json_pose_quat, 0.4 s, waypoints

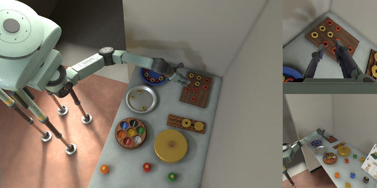R 831 384 82, 62 31 -72, 63 -74 23, 33. Base. Camera 883 -435 1473, -17 41 -90, 92 39 1
{"arm": {"position": [0.831, 0.384, 0.082], "rotation": [0.021, -0.854, -0.361, -0.375], "gripper": 0.033}, "base": [0.000, 0.000, 0.000]}

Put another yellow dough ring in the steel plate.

{"arm": {"position": [0.893, 0.426, 0.065], "rotation": [0.077, -0.793, -0.468, -0.382]}}
